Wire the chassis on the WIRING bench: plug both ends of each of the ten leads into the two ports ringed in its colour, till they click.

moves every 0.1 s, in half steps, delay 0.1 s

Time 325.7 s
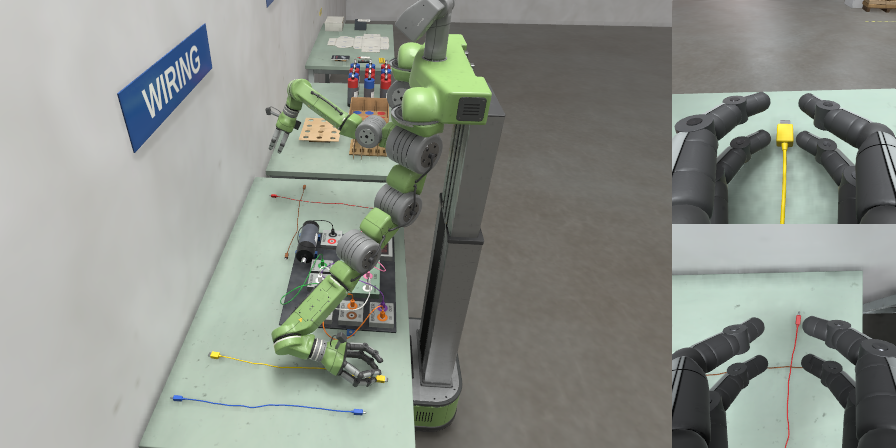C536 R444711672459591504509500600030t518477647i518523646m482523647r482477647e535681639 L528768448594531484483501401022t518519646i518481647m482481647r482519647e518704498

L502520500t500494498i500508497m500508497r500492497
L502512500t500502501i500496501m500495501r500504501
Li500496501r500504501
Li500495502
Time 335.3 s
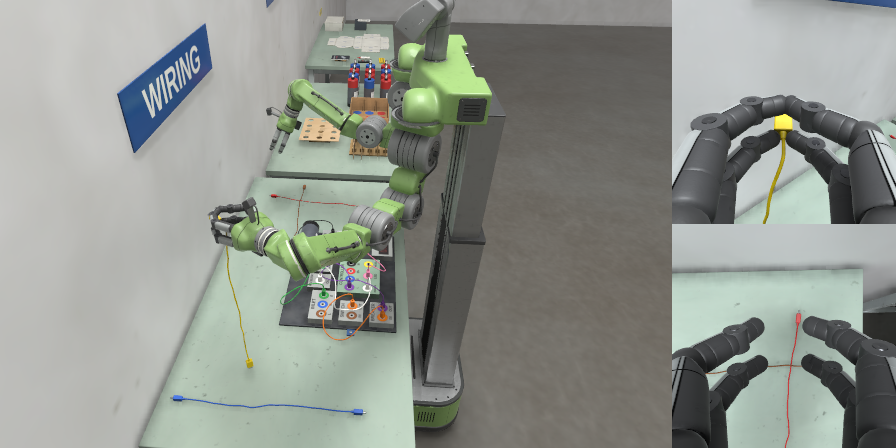C536 R445711672460591504509500600030t518477647i518523646m482523647r482477647e538681639 L437650463426509566566499575000t518505641i518496641m482489647r482510647e526671482

Lt500497498i500507497m500522489r500479489 B452501501
Lt500503501i500498502m500512495r500488495 B445501500
Lt500507503i500492504m500506497r500494497 B439500500
Li500493503 B435500500
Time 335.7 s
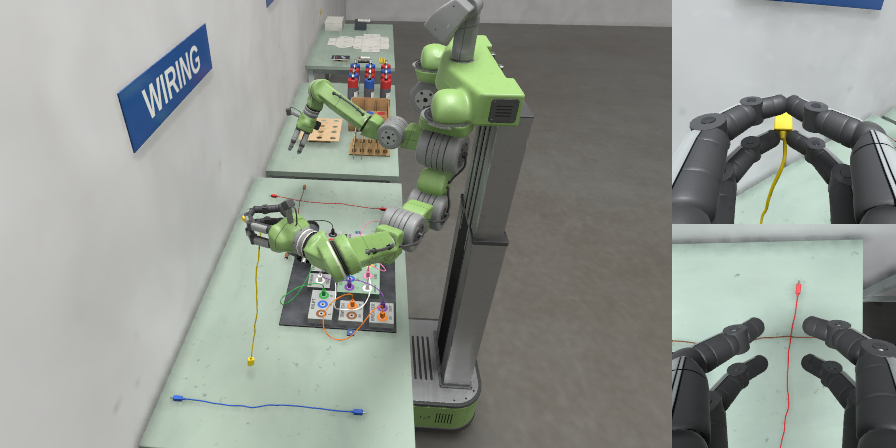C536 R467711670459591504509500600030t518477647i518523646m482523647r482477647e558681637 L459649461425509566566500575000t518508642i518495643m482489647r482510647e546671480

Lt500492497i500510495m500521490r500480490 B433500500
Lt500474485i500534476m500540472r500460472 B433500500
Lt500464474i500545457m500552451r500448451 B434500501
Lt500472479i500538466m500550456r500451456 B437500501
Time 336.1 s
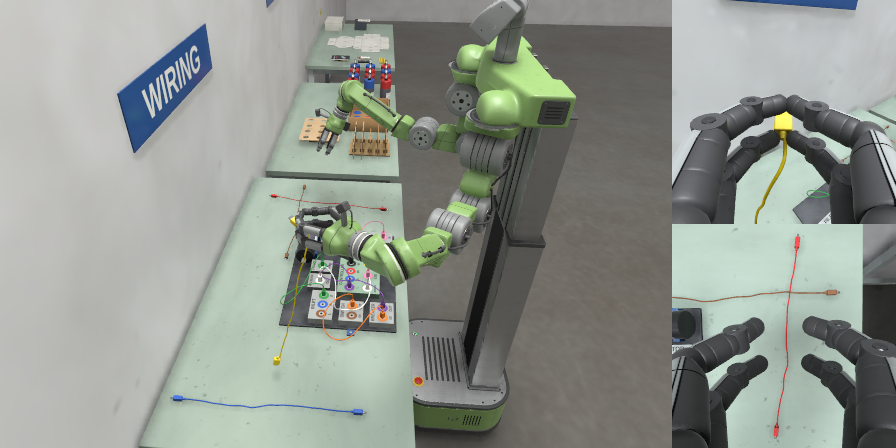C536 R494711667459591504509500600030t518477647i518523646m482523647r482477647e586681635 L487650459425509566566500575000t518506642i518496642m482489647r482510647e574671477

Lt500478485i500531476m500545466r500456466 B442500500
Lt500485490i500524483m500538474r500462474 B449500500
Lt500491494i500517490m500531482r500470482 B458500500
Lt500497498i500508496m500522489r500478489 B467500500
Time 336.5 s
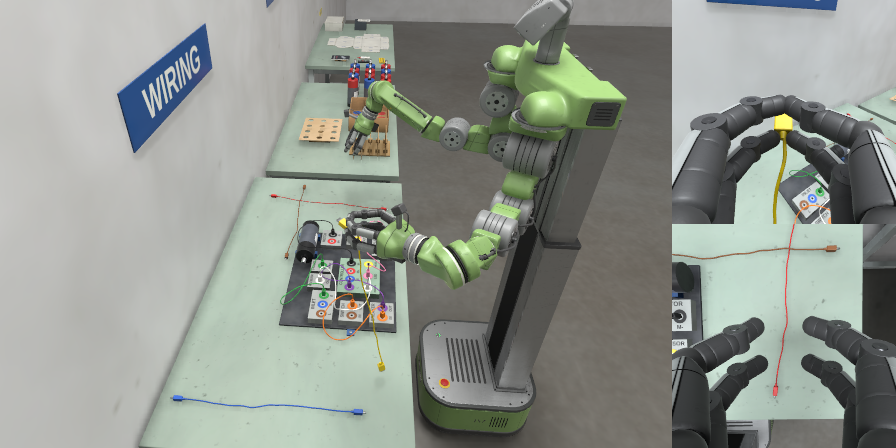C536 R520711665459591504509500600030t518477647i518523646m482523647r482477647e611681633 L513649456425509566566500575000t518505641i518496642m482489647r482510647e599671475

R493504503 Lt500504501i500498502m500512495r500488495 B477500500
Lt500507503i500492504m500506498r500494498 B489500500
hold
Lt500494498i500508496m500518491r500482491
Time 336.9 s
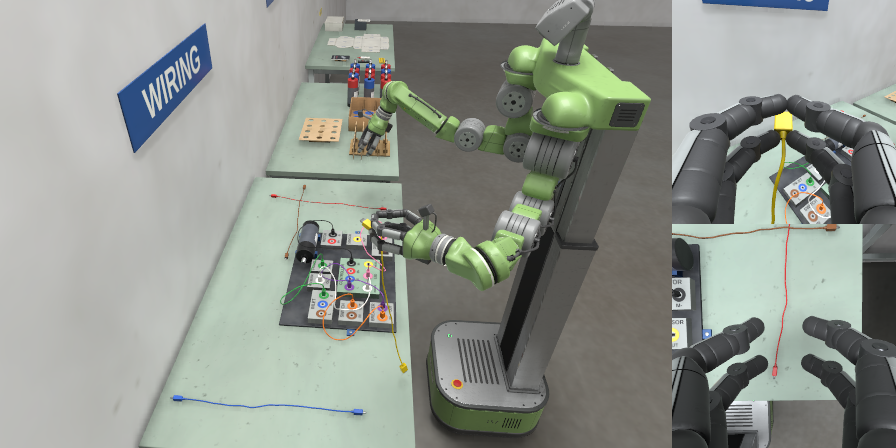C536 R531710664459591504509500600030t518477647i518523646m482523647r482477647e621681632 L524649455425508566566500575001t518510643i518493644m482489647r482510647e610671474

Lt500475486i500533477m500538474r500462474
Lt500464474i500545457m500551452r500449452
L510494502500500502500t500471478i500538465m500550455r500450455
Lt500478485i500532475m500545465r500455465
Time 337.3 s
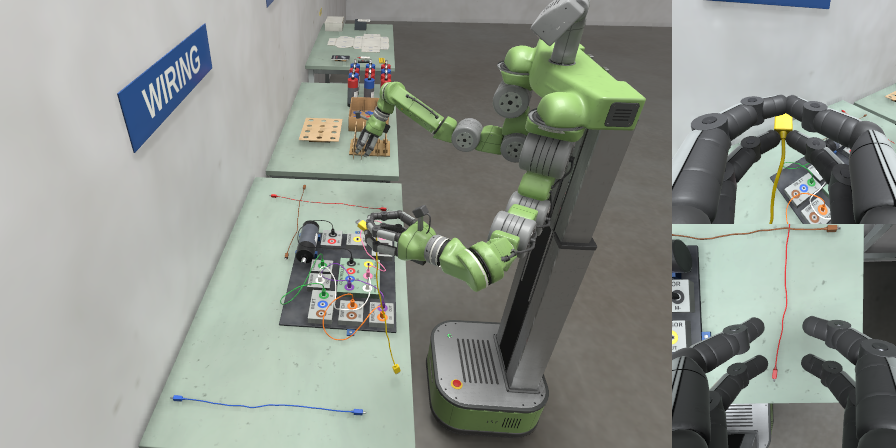C536 R529711664459591503509500600030t518477647i518523646m482523647r482477647e621681632 L521650456425509566566499575000t518506641i518496641m482490647r482510647e610671474

Lt500484489i500525483m500539473r500461473
L502500502t500490494i500517490m500531481r500469481
Lt500496497i500508496m500523488r500478488
Lt500503501i500498501m500513494r500487494
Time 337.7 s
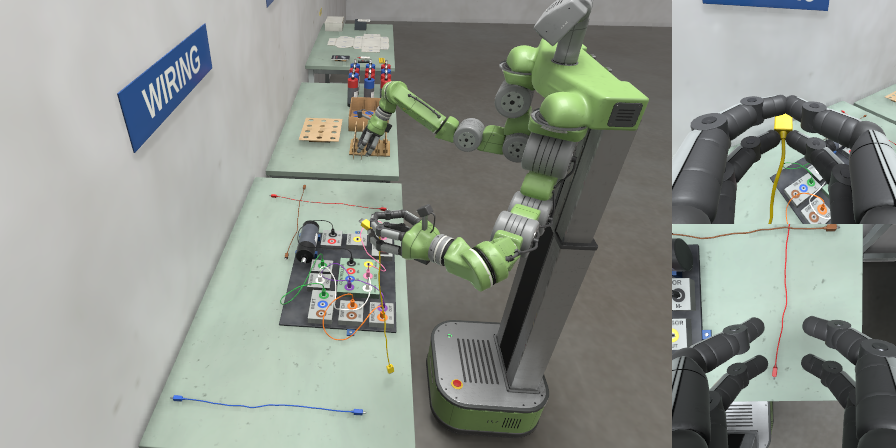C536 R530711664459591504509500600030t518477647i518523646m482523647r482477647e621681632 L523650455425508566566500575000t518506641i518496642m482489647r482510647e610671474

Lt500506502i500492504m500506497r500494497
Lt500505503
Lt500493497i500510495m500521490r500480490
L504496503t500475486i500534476m500540473r500460472
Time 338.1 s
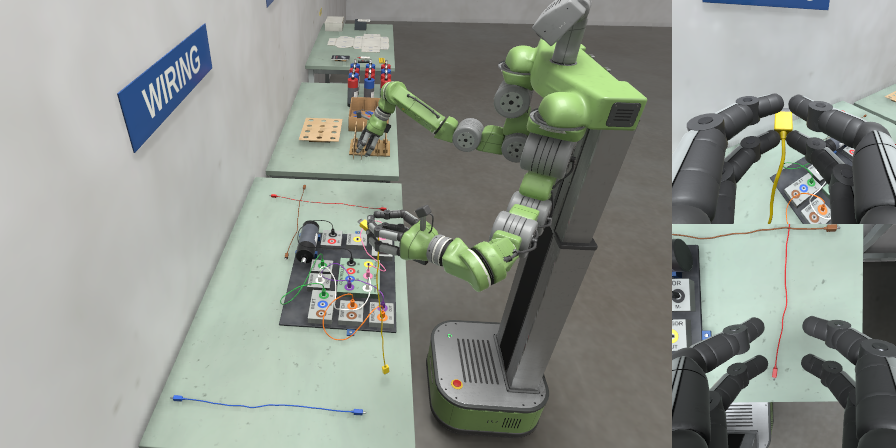C536 R530711664459591504509500600030t518477647i518523646m482523647r482477647e621681632 L523650456425509566566500575005t518512643i518490645m482489647r482510647e610671474

L492498509t500464474i500545457m500552451r500448451
L480498519t500473480i500536468m500549458r500452458
L468498529502500502500t500479486i500530477m500543467r500457467
L457498537504498503500t500486491i500523485m500537476r500464476
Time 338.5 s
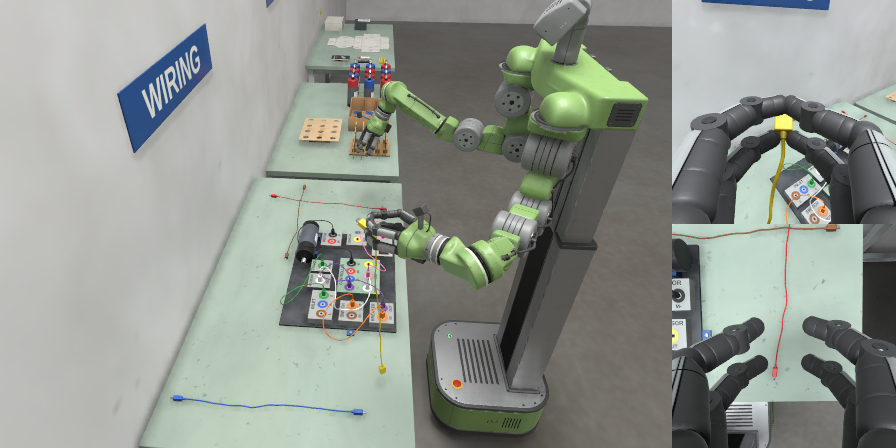C536 R530711664459591504509500600030t518477647i518523646m482523647r482477647e621681632 L521650457425508566566500575000t518505641i518496641m482490647r482510647e609672475

L445498547504496503500t500492495i500515491m500529483r500471483
L435498555501496504500t500499498i500506497m500520490r500480490
L423498565501492504500t500505502i500496503m500510496r500490496
L411498573502486502500t500506503i500493504m500506498r500494498
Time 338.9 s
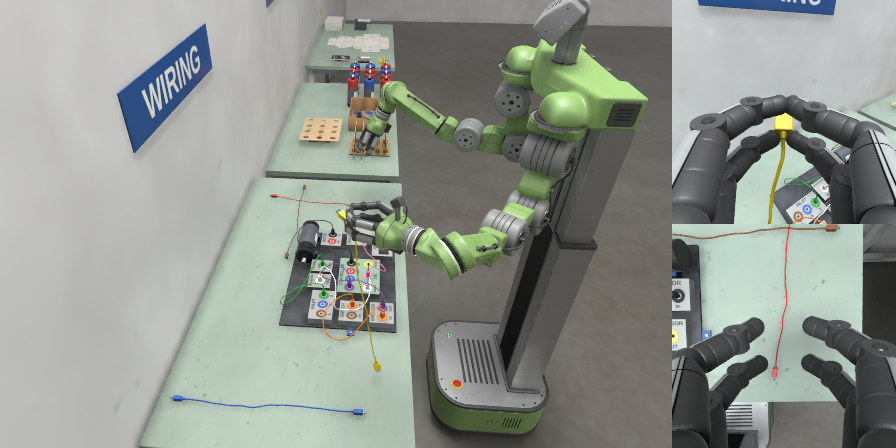C536 R530711664459591504509500600030t518477647i518523646m482523647r482477647e621681632 L509650466424506565565500576000t518507641i518496642m482489647r482510647e604674480

L404500580502480502500
L406498582500476502500t500489495i500515491m500525487r500475487
L408498581500470502500t500472482i500537471m500543468r500457468
L410496579500466502500t500465474i500544458m500552451r500448451
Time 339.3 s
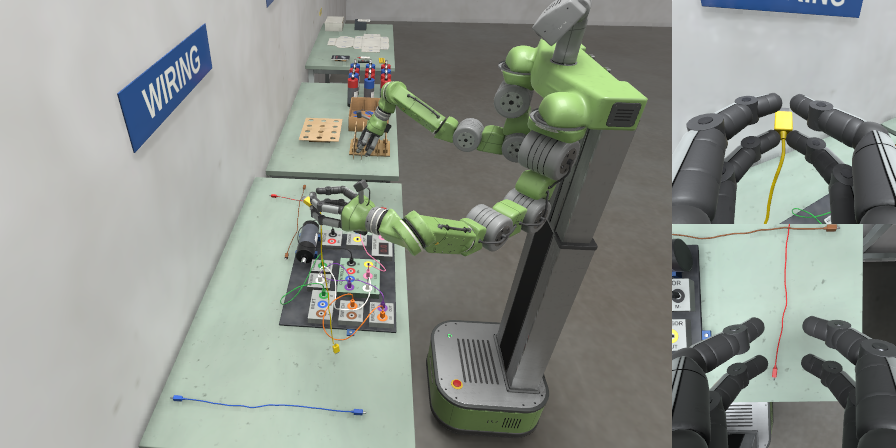C536 R530711664459591504509500600030t518477647i518523646m482523647r482477647e621681632 L488650482417504555555500583000t518509643i518493644m482489647r482510647e598677490

L415498574500466500500t500473481i500536469m500549458r500452458
L422498569500466500500t500479486i500530478m500543467r500457467
L428498562500466500500t500486491i500522486m500537476r500464476
L432498559500468500500t500492495i500514492m500529483r500471483
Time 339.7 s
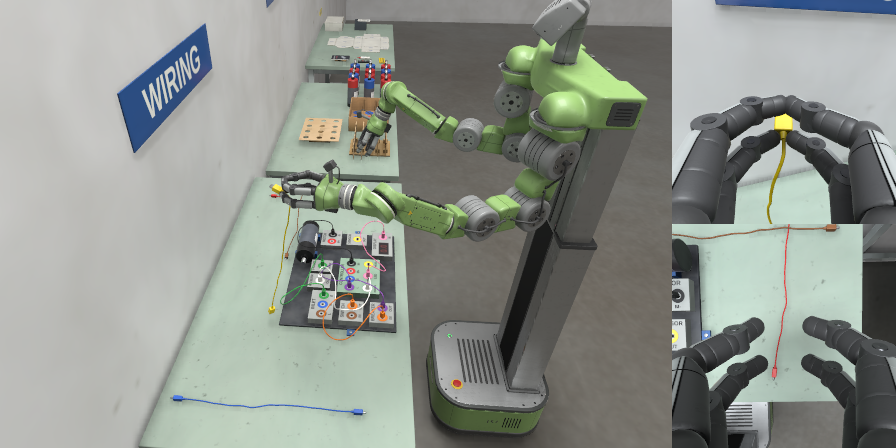C536 R530711664459591504509500600030t518477647i518523646m482523647r482477647e621681632 L469650497406504534534500594000t518505641i518496641m482490647r482510647e593678502

L437496554500472500500t500498499i500505498m500520490r500480490
L442498550500474498500t500504502i500496503m500510496r500490496
L444498549500476498500t500506502i500492504m500506497r500494497
L445498547500478498500
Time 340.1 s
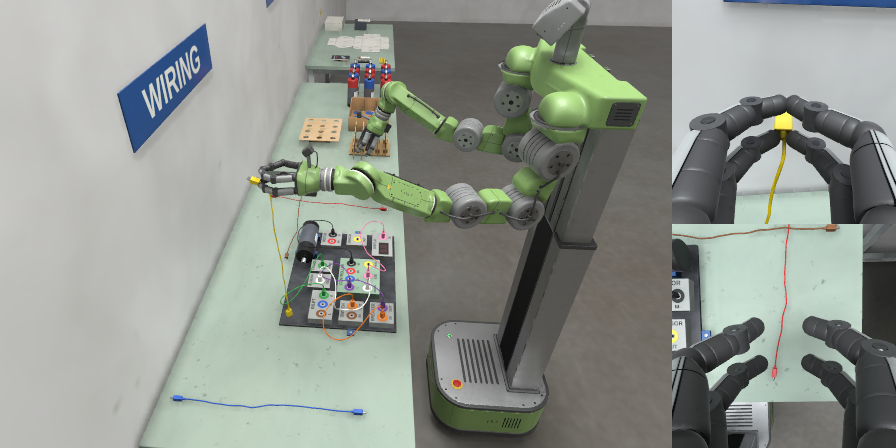C536 R530711664459591504509500600030t518477647i518523646m482523647r482477647e621681632 L454650508401505514515500599000t518508642i518495643m482489647r482510647e588674511

L447498545499482496500t500489494i500515491m500525486r500475486
L449496544499484494500t500472483i500538471m500543468r500457468
L450496542501484494500t500466475i500545457m500552451r500448451
Re498498502 L450498540501486494500t500474482i500537469m500549459r500452459e447466533
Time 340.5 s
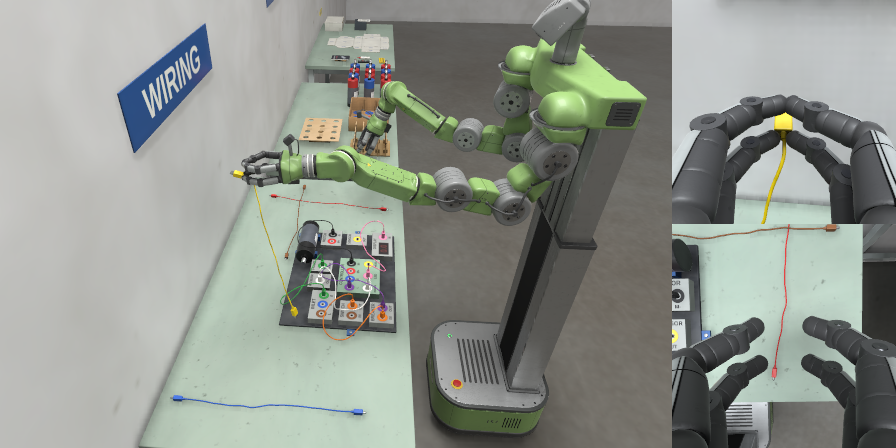C536 R530711664459591503509500600030t518477647i518523646m482523647r482477647e621681632 L442650518400508501501500600000t518506641i518496642m482489647r482510647e579665519

L455500536501490492500t500480487i500530478m500543468r500457468e450468529
Re496498501 L462502532500492490500t500486492i500523485m500537476r500464476e453470524
L469504525499494492500t500492496i500515492m500529484r500471484e460474521
Re496500501 L476504518501494494500t500499499i500506497m500520490r500480490e467476516
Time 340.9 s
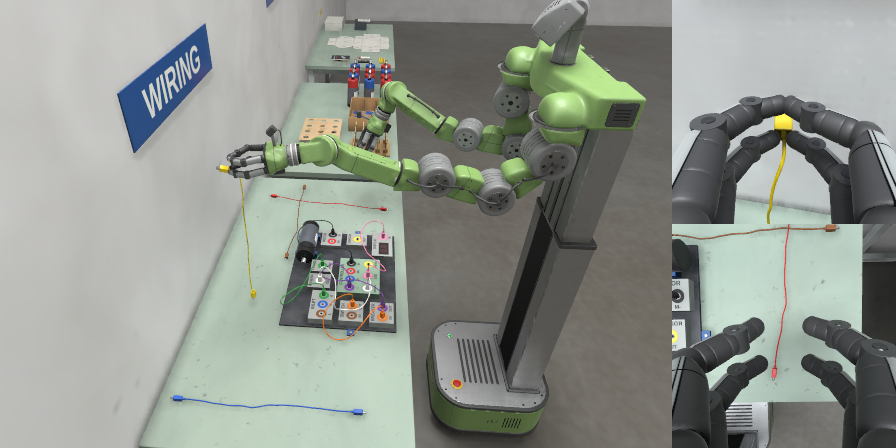C536 R530711664459591503509500600030t518477647i518523646m482523647r482477647e621681632 L431651526401514494494500600000t518505641i518496642m482489647r482510647e569659525

L483504515501496494500t500505502i500497502m500510496r500490496
L488500512501498494500t500507503i500493504m500506498r500494498
L492502509501498496500
L495500505t500489495i500515492m500525487r500475487
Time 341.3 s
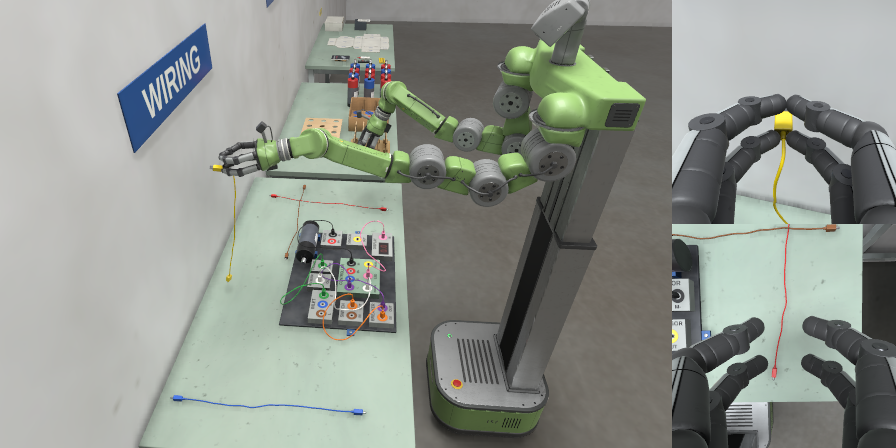C536 R530711664459591503509500600030t518477647i518523646m482523647r482477647e621681632 L426652530402518491491500600002t518510643i518493644m482489647r482510647e564654528

Re496498501 Lt500472482i500538471m500543468r500457468e491500502
Lt500465474i500545457m500552451r500448451
Lt500473481i500536468m500549458r500452458
Lt500480486i500530477m500543467r500457467
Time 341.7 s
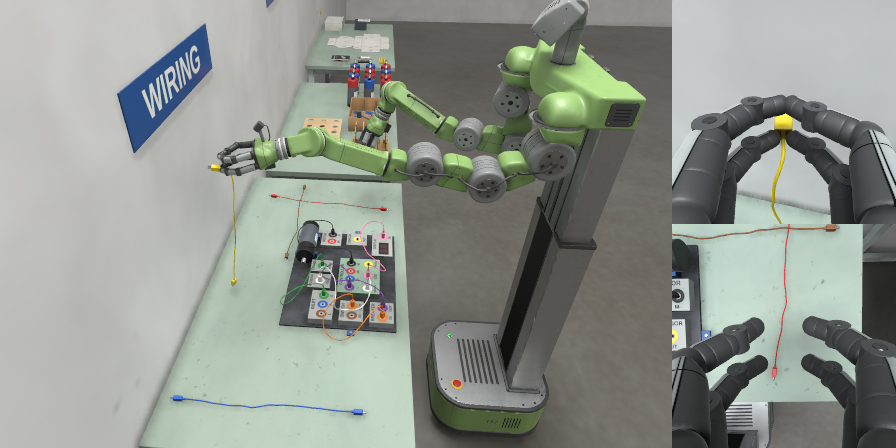C536 R530711664459591503509500600030t518477647i518523646m482523647r482477647e621680632 L425652531402519490490500600000t518505641i518496642m482490647r482510647e563653529

Lt500486491i500523485m500537476r500463476
Lt500492495i500515491m500529483r500471483
L506496499t500498499i500506497m500520490r500480490
L507496497t500505502i500496503m500510496r500490496
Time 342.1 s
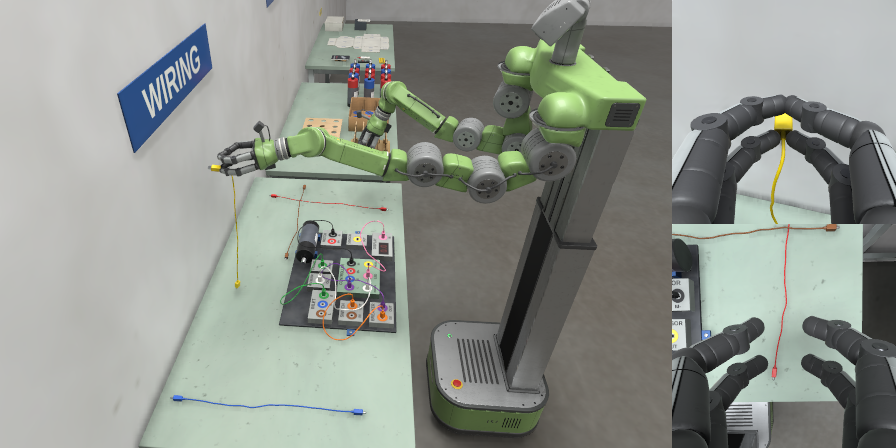C536 R530711664459591503509500600030t518477647i518523646m482523647r482477647e621681632 L425652531402519490490500600000t518506641i518496642m482490647r482510647e563653529

L507496497t500506503i500493504m500506498r500494498
Lt500505502
Lt500492497i500511494m500520490r500480490
Lt500474485i500534475m500540472r500460472
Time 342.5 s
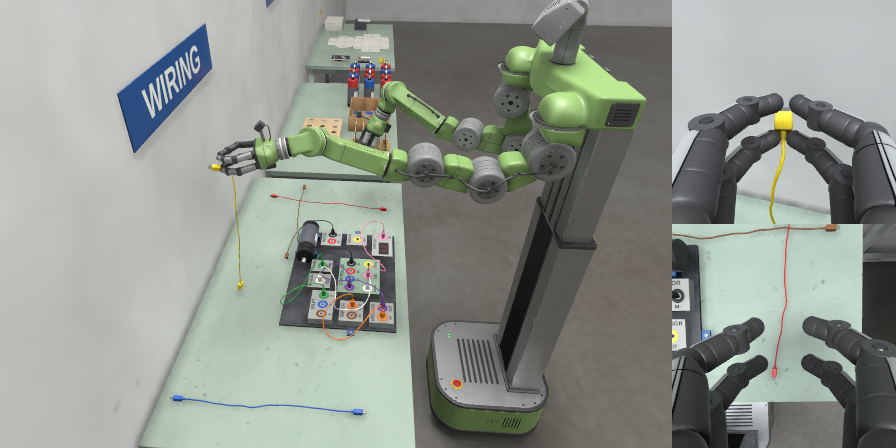C536 R530711664459591503509500600030t518477647i518523646m482523647r482477647e621681632 L426652530402519490490500600006t518512644i518490645m482490647r482510647e563654529

Lt500464473i500545456m500552450r500448450
L504500499500500498500t500471478i500538465m500550455r500450455
L509524506502498490500t500478484i500532474m500545464r500455464
L517552515504498480500t500484489i500525482m500539473r500461473e500506510
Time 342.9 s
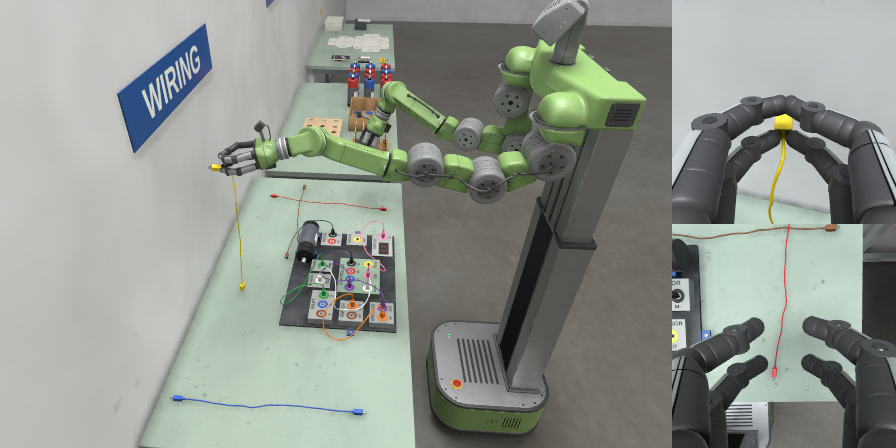C536 R530711664459591503509500600030t518477647i518523646m482523647r482477647e621681632 L426652530402519490490500600000t518505641i518496642m482490647r482510647e563653529

Re496500501 L540570524503500472500t500490494i500517490m500531481r500469481e512532510
L567574524504502468500t500497498i500508496m500523488r500477488e529546507
L591566525504506466500t500503501i500499501m500513494r500487494
L605556527502512466500t500507503i500492504m500506497r500494497
